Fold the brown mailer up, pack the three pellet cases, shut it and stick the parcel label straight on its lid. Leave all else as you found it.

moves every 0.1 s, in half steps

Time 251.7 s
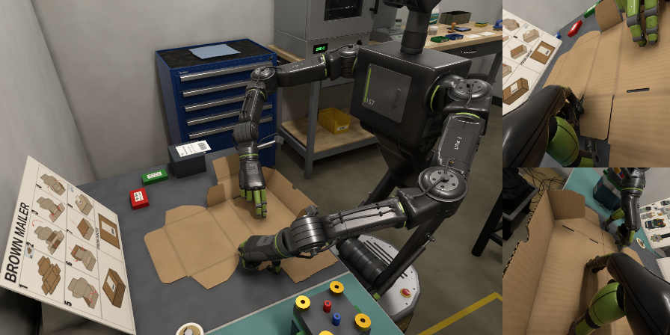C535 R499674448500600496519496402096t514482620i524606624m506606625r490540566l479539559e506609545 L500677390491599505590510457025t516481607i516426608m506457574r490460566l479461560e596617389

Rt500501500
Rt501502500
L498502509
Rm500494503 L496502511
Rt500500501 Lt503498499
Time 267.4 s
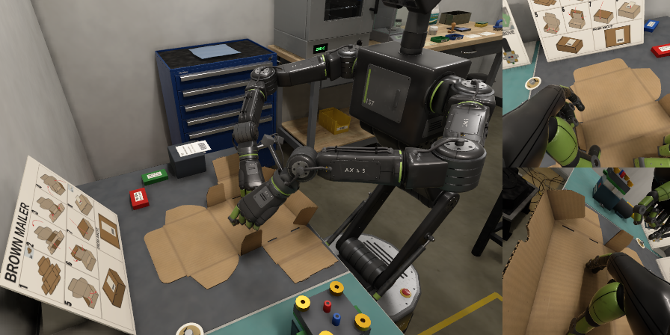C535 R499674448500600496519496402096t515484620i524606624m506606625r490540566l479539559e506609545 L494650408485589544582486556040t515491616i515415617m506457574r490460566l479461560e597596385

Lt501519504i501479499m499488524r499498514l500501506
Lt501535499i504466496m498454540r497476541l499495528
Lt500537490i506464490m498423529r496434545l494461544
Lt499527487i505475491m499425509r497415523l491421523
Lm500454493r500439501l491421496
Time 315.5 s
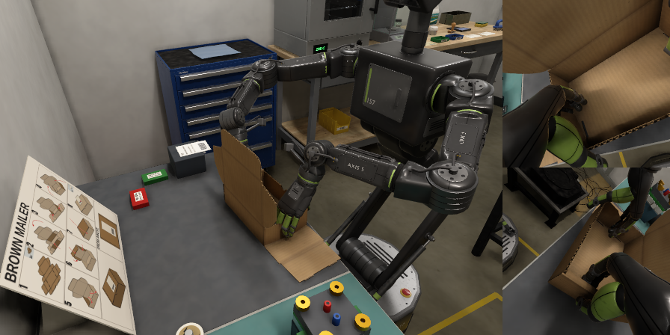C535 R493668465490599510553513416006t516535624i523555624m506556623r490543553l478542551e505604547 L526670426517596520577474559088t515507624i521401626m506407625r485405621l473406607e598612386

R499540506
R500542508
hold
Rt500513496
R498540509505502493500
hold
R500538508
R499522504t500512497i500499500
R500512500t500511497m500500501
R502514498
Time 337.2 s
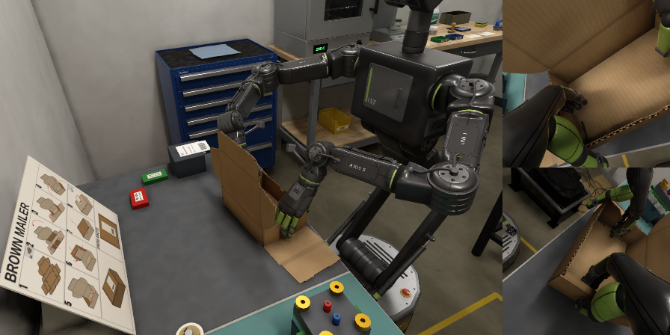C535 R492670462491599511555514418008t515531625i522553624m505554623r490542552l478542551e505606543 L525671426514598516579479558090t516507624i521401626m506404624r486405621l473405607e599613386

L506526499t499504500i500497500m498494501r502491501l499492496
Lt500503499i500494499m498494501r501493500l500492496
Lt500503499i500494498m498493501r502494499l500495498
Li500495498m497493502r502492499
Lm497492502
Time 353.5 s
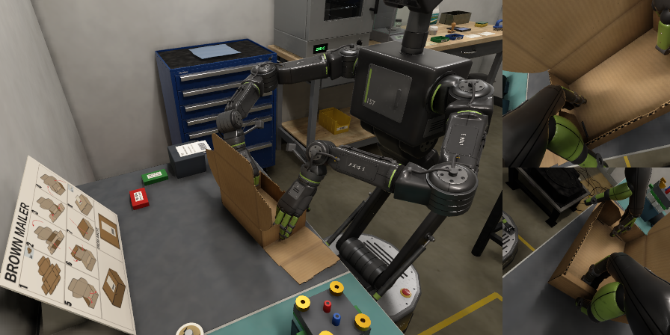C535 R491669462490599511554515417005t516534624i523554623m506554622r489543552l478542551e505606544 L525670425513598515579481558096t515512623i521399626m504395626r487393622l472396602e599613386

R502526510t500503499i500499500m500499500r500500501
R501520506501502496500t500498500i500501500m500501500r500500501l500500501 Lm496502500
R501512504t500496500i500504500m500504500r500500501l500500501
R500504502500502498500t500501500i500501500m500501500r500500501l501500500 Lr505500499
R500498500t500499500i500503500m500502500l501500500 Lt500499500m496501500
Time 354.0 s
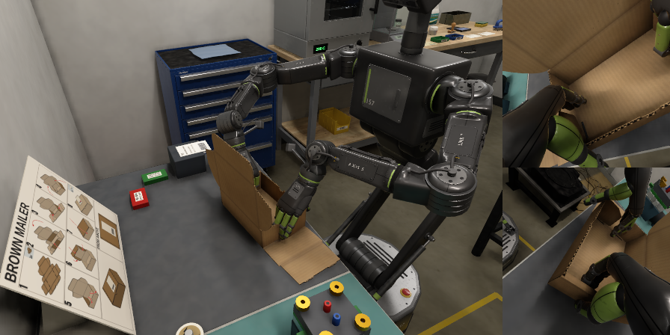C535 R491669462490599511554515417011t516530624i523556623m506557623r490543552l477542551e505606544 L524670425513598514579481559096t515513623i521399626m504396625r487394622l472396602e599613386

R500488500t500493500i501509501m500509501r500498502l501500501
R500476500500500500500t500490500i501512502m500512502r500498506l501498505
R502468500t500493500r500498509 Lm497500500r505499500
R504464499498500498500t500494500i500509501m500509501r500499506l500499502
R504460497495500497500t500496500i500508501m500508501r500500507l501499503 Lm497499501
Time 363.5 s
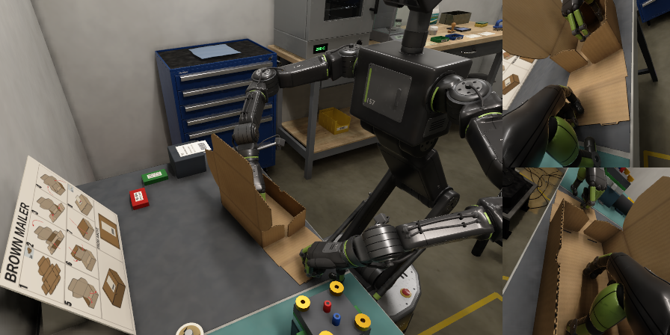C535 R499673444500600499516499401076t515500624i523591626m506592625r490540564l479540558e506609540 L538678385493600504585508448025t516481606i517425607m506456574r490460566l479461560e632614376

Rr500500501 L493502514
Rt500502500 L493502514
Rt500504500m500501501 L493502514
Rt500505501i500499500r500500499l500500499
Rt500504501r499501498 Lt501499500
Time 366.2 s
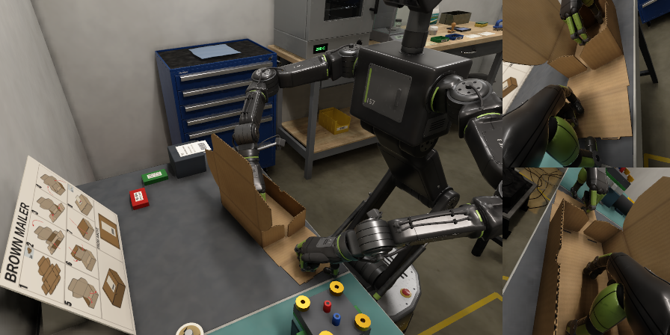C535 R499673444500600499516499401078t515499624i524593626m506591625r490540565l478540558e506609540 L536677388494600504585508448025t517481606i517425607m506456574r490460566l479461560e630614376

L499496504503500505500t502499500
L501492504508500511500
L501486504512500516500e522502499
L501480504513500522500
L501476506516500527500
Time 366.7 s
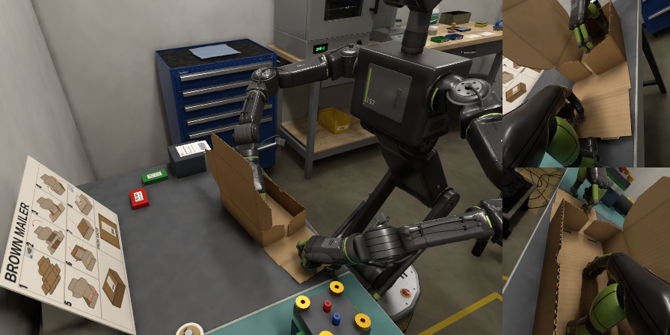C535 R499673444500600499516499401078t516499624i524593626m506591625r490540565l478540558e506609540 L536675389482598511583521449026t517481607i517425607m506456574r490460566l479461560e634615376

L501474506518500529500
L500470508516500527500t503499499
L498470509513500522500t503498499
L498480509509500512500t503498499
hold
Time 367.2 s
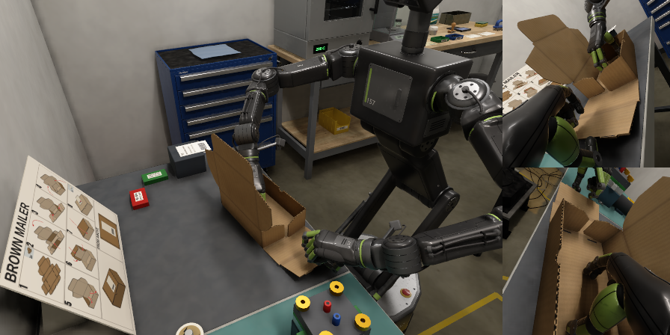C535 R499673444500600499516499401078t515499624i524593626m506591625r490540565l478540558e506609540 L535668389462590523577544453025t518481606i517425607m506456574r490460566l479461560e641619378

hold
L497500507
hold
L498492509503500505500
L496484511506500509500
hold
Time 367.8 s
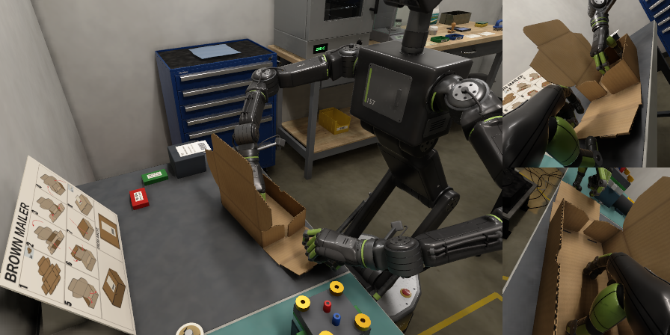C535 R499673444500600499516499401078t515499624i524593626m506591625r490540565l478540558e506609540 L535666389459588525575548454025t518481606i517425607m506456574r490460566l479461560e642620378

hold
L497498507
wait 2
L494488511503500504500
L493480516
L495484513
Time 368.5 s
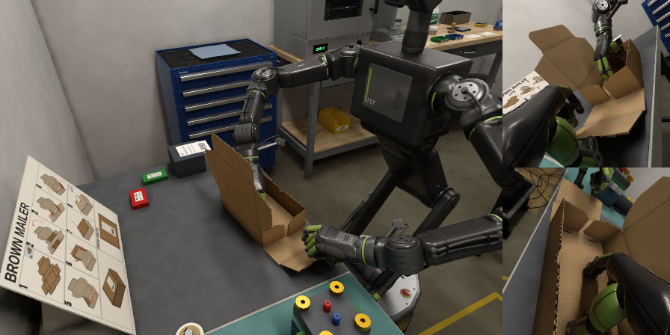C535 R499673444500600499516499401078t515499624i524593626m506591625r490540565l478540558e506609540 L534664390457586526574550455025t518481606i517425607m506456574r490460566l479461560e642620378

hold
hold
hold
L493492514
L490484519500500498500
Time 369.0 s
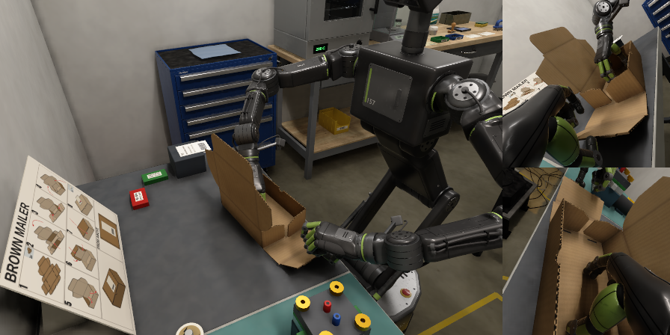C535 R499673444500600499516499401078t515499624i524593626m506591625r490540565l478540558e506609540 L534662391457587526574550455025t518481606i517425607m506456574r490460566l479461560e642619378

L491486516
L494494511
Lt498500500
Lt497501500
hold
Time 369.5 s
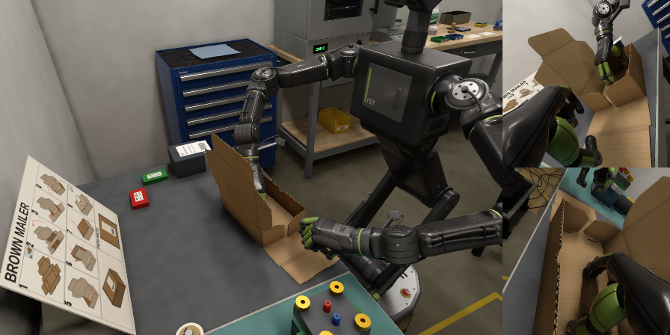C535 R499673444500600499516499401078t515499624i524593626m506591625r490540565l478540558e506609540 L533661393458587526574550455024t518480606i517425607m506456574r490460566l479461560e642619378

hold
L507508484491500486500
L516520468484500473500
L517524464481500469500
L514528470482500471500e480474492
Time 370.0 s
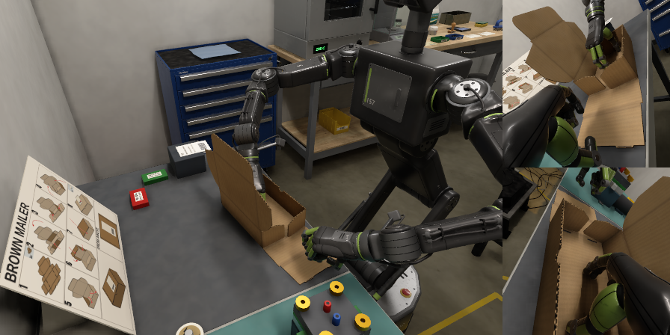C535 R499673444500600499516499401078t515499624i524593626m506591625r490540565l478540558e506609540 L537666386475595516581530450025t517481606i517425607m506456574r490460566l479461560e639615376

L508534482487500478500
L503540493491500486500
L496540503494500489500
L493534508494500493500
L490520512
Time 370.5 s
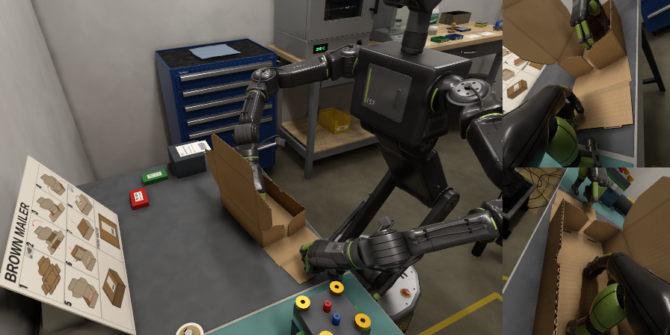C535 R499673444500600499516499401078t516499624i524593626m506591625r490540565l478540558e506609540 L537676385486598510584517449025t517481606i517425607m506456574r490460566l479461560e634615376

L489506517498500498500
L490498519
L489496517
L492498512
hold
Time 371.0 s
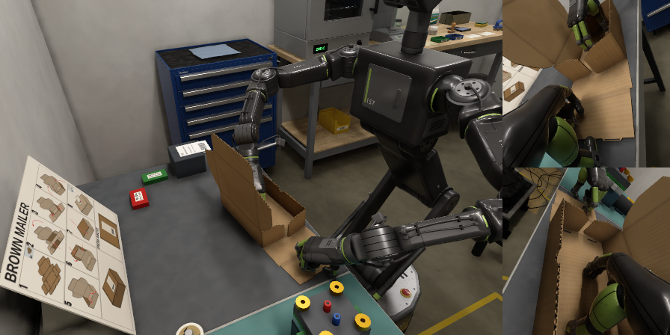C535 R499673444500600499516499401078t516499624i524593626m506591625r490540565l478540558e506609540 L535676388486599509584516449025t517481606i517425607m506456574r490460566l479461560e632615376

hold
Lt501500501
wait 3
Lt499500500
L499498504
hold
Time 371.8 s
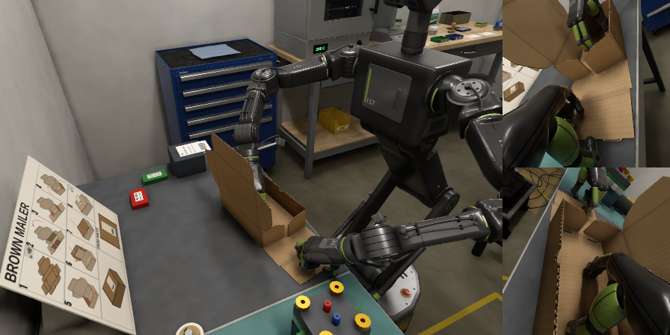C535 R499673444500600499516499401078t515499624i524593626m506591625r490540565l478540558e506609540 L535676389486599509584517448025t517481606i517425607m506456574r490460566l479461560e632615376

hold
hold
L504500497499500496500
L507500492497500495500
L506500491495500495500
L507500492496500493500
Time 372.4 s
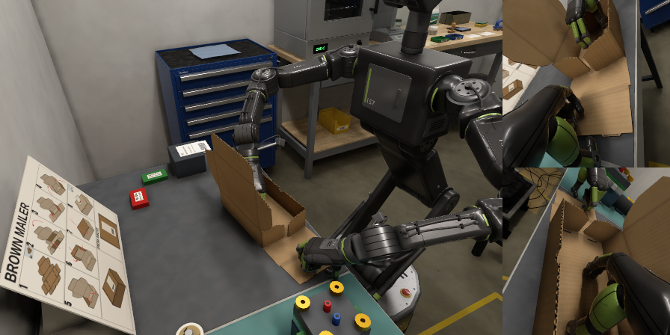C535 R499673444500600499516499401078t515499624i524593626m506591625r490540565l478540558e506609540 L536677387489599507585513448025t517481606i517425607m506456574r490460566l479461560e632615376

L504504497496500493500
L500504500497500495500
L500504500497500496500
hold
hold
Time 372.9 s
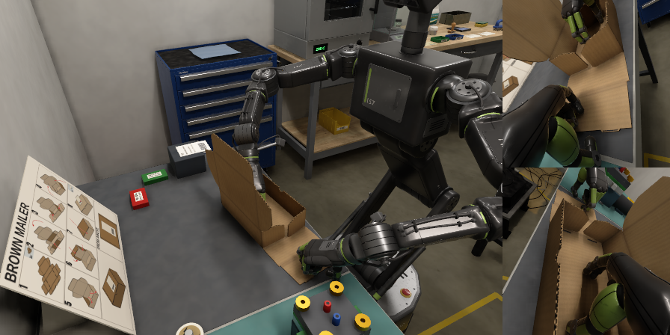C535 R499673444500600499516499401078t515499624i524593626m506591625r490540565l478540558e506609540 L537677386493600505585508448025t517480606i517425607m506456574r490460566l479461560e631614376

L499500504500500502500
L495500507503500504500
L496500509503500504500
L495500507503500504500
hold
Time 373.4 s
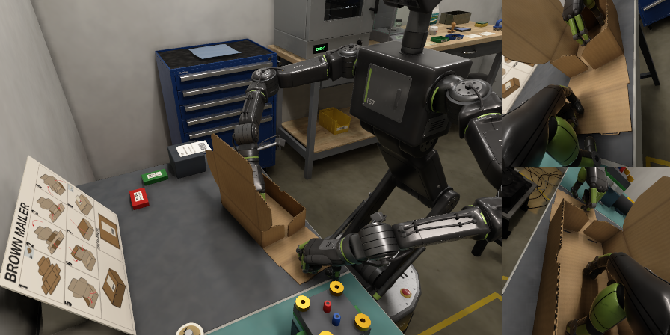C535 R499673444500600499516499401078t515499624i524593626m506591625r490540565l478540558e506609540 L536677387491599506585511448025t516481606i517425607m506456574r490460566l479461560e631615376

hold
hold
L497500507
L496500509
hold
hold
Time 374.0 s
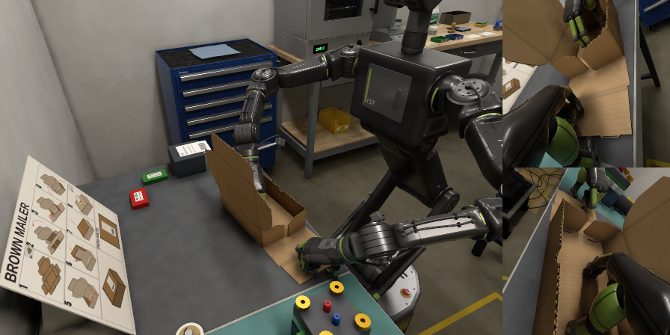C535 R499673444500600499516499401078t515499624i524593626m506591625r490540565l478540558e506609540 L536677388491599507585511448025t516481606i517425607m506456574r490460566l479461560e631615376

hold
L497500505
hold
L497500505
Lt501500500
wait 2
L497500505
L495500507t502500501
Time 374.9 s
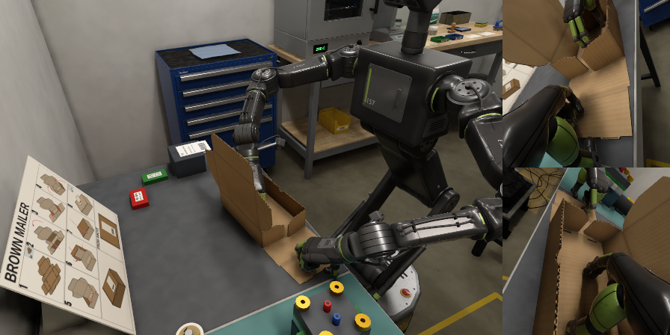C535 R499673444500600499516499401078t515499624i524593626m506591625r490540565l478540558e506609540 L536677388491599507585511448025t516481606i517425607m506456574r490460566l479461560e631615376

hold
hold
L497502507t502499500
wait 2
L499498504503500504500t503498499
L499492504506500509500
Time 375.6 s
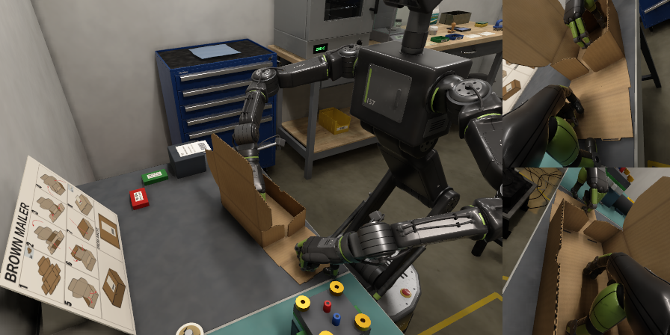C535 R499673444500600499516499401078t515499624i524593626m506591625r490540565l478540558e506609540 L535677388489599508584513448026t516482607i517425607m506456574r490460566l479461560e631615376

L501486504509500514500
L501482504510500516500t504498499
L499486504
Lt504498499
L497496507500500502500
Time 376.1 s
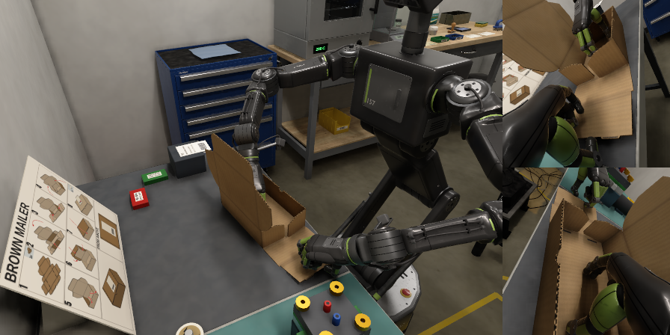C535 R499673444500600499516499401078t515499624i524593626m506591625r490540565l478540558e506609540 L535674388481597512583523449026t518482606i517425607m506456574r490460566l479461560e635616377

L497498507
Lt503498499
hold
L497498507t503498499
L499492506506498507500e506498499
L499484506509498514500
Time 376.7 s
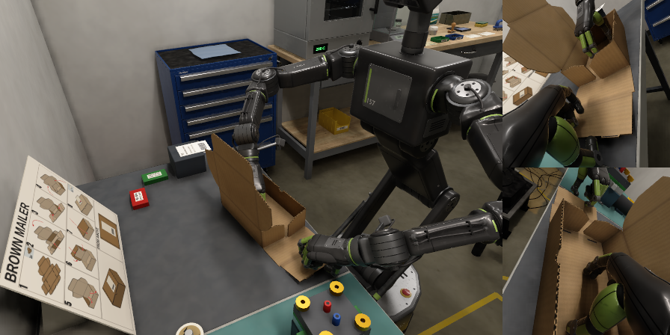C535 R499673444500600499516499401078t515499624i524593626m506591625r490540565l478540558e506609540 L535673388477596515582527450025t519481606i517425607m506456574r490460566l479461560e636616377

L501484506512500516500
L501486506509500514500t501498499
L499490504506500509500t502498499
Lt501499499
L497498505t501499500
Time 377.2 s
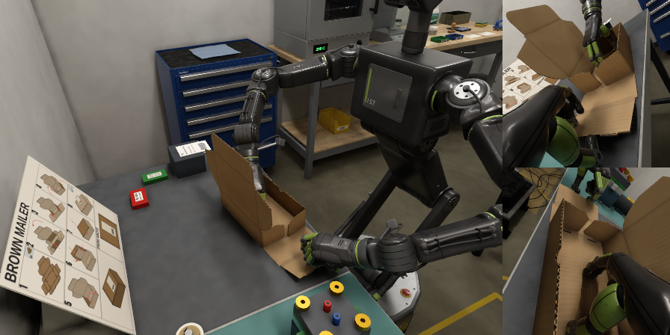C535 R499673444500600499516499401078t515499624i524593626m506591625r490540565l478540558e506609540 L535671388469593520579537451024t519480605i517425607m506456574r490460566l479461560e639618377

hold
Lt500500501
hold
L497496505500500498500
L492488510494500489500
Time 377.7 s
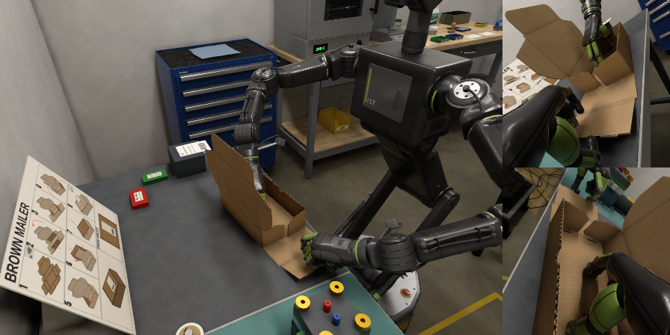C535 R499673444500600499516499401078t515499624i524593626m506591625r490540565l478540558e506609540 L535671389471594519580535451025t519480606i517425607m506456574r490460566l479461560e639618377

L489478515488500484500
L490482512491498488500t500500499
L493492508
hold
Lt502499500
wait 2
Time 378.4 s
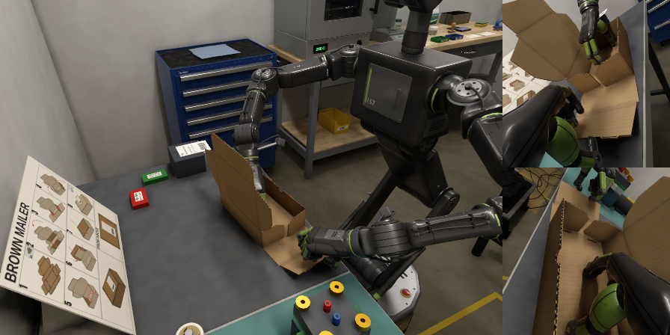C535 R499673444500600499516499401078t515499624i524593626m506591625r490540565l478540558e506609540 L535668390478596514582527450026t518481606i517425607m506456574r490460566l479461560e636614376

L492492510497500495500
L489484515494500489500
L487482517493500487500
L489488515494500489500
L492494512t501498499
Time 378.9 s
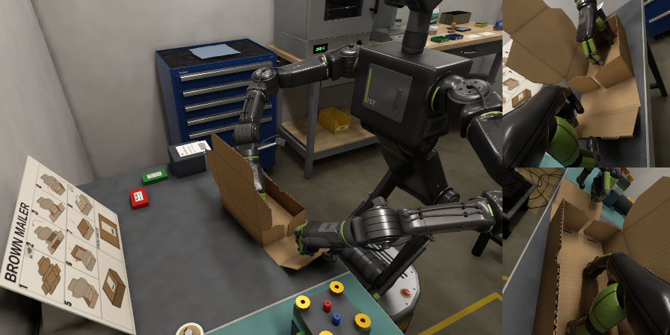C535 R499673444500600499516499401078t515499624i524593626m506591625r490540565l478540558e506609540 L534666391486599510584517448026t519482606i517425607m506456574r490460566l479461560e632611375

hold
hold
hold
L491494514497500495500
L486488519494500489500t500498500
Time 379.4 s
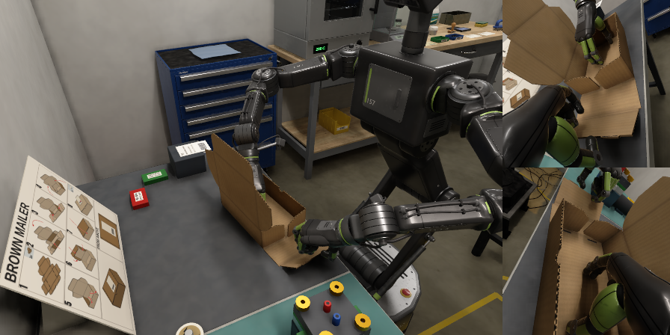C535 R499673444500600499516499401078t515499624i523593626m506591625r490540565l478540558e506609540 L533665392488599508584515448025t519481606i517425607m506456574r490460566l479461560e631610375

L484488520493498487500
L487492517494498491500
L492496510495500495500t501498500
L495500505498500498500
hold
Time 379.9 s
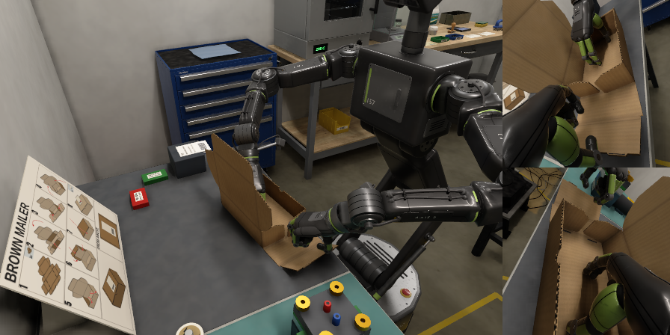C535 R499673444500600499516499401078t515499624i524593626m506591625r490540565l478540558e506609540 L531663395495600503585506448024t519480606i517425607m506456574r490460566l479461560e627608375

Lt498500500
Lt497501500
hold
hold
hold
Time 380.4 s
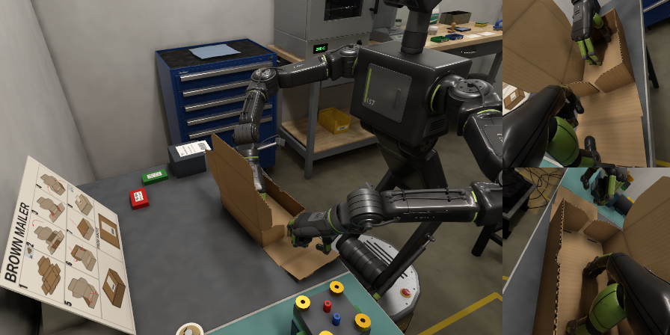C535 R499673444500600499516499401078t515499624i524593626m507591625r490540565l478540558e506609540 L531664395495600504585506448024t517480606i517425607m506456574r490460566l479461560e627608375

L513500485506500509500
L526504468512500516500
L533510460512500520500e553512499
L528516466513500522500e543514501
L519526474513500522500
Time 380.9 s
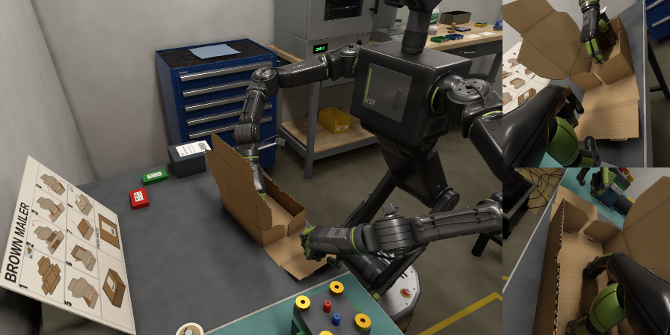C535 R499673444500600499516499401078t515499624i523593626m506591625r490540565l478540558e506609540 L537666387479597514583525450024t516480606i517425607m506456574r490460566l479461560e637611375

L513536483512500520500
L507534492509500514500
L502528500506500509500
L497522505504500507500
L497518507
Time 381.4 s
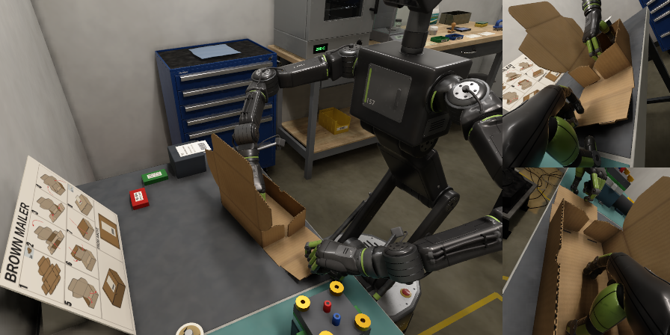C535 R499673444500600499516499401078t515499624i523593626m506591625r490540565l478540558e506609540 L538674386468593520579538452024t516480606i517425607m506456574r490460566l479461560e640618377

L497510507500500502500
hold
Lt500501500
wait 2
L495506507493500487500
L490508512486500474500t501500501
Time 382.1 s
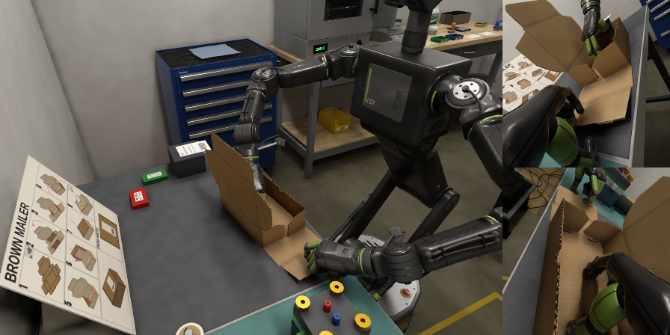C535 R499673444500600499516499401078t515499624i523593626m506591625r490540565l478540558e506609540 L537675386471594518580534451025t516481606i517425607m506456574r490460566l479461560e639618377

L489508515484500473500
L489504515488500480500t502500500
L487500515492500489500
L487498517t500499500
L489496517500500500500
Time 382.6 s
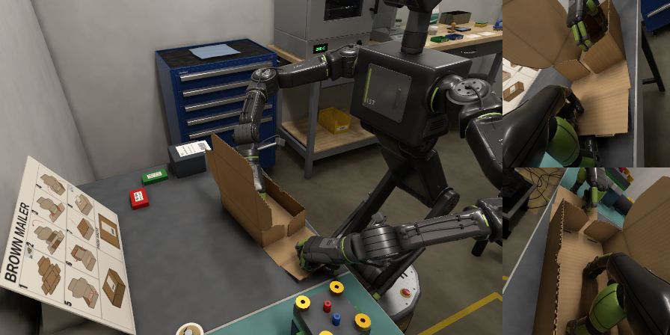C535 R499673444500600499516499401078t515499624i523593626m507591625r490540565l478540558e506609540 L535677389486599509584516449026t518481606i517425607m506456574r490460566l479461560e632614376

L489492517503500504500
L492484512506500509500t499500500
L496476509507500515500
L496472509510500516500
L494470509510500516500
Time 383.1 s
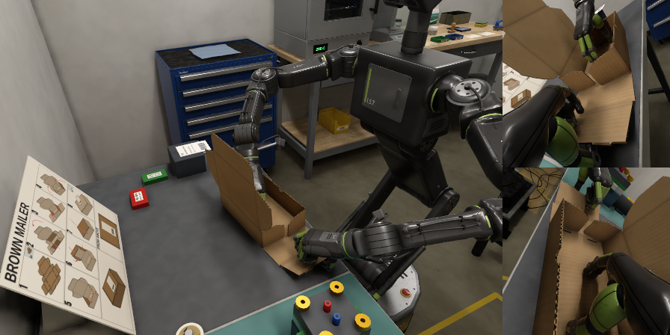C535 R499673444500600499516499401078t515499624i523593626m506591625r490540565l478540558e506609540 L533672392477596515582527450025t516481607i517425607m506456574r490460566l479461560e634616376

L494466509510500516500e516498499
L494466511509500514500
L496478509506500509500
Lt501500499
hold
